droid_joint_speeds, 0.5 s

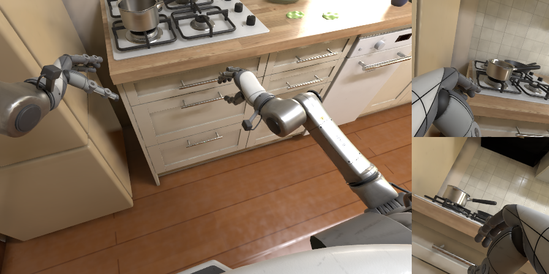R joints 3 38 -2 114 -150 27 -158, 631 -263 875, 68 27 -68, 70 0 71, 40, tips 14 23 134, 25 79 135, 6 79 135, -11 79 131. L joints 34 37 -16 118 -144 63 -105, 638 67 1000, 31 -73 -62, -95 -24 -19, 104, tips 9 10 133, 25 -112 135, 7 -113 135, -11 -113 131. Torso joints 668. Camera 125 -25 1358, 57 -19 -80, -32 -95 0

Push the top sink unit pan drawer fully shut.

[-0.01, 0.00, 0.00, 0.01, 0.00, 0.00, 0.00, 0.62, 0.000, 0.000, 0.000, 0.000, 0.000, 0.000, 0.000, 0.000, 0.000, 0.000, 0.000, 0.000, 0.00, 0.00, 0.00, 0.00, 0.00, 0.00, 0.00, 0.00, 0.000, 0.000, 0.000, 0.000, 0.000, 0.000, 0.000, 0.000, 0.000, 0.000, 0.000, 0.000, 0.000]
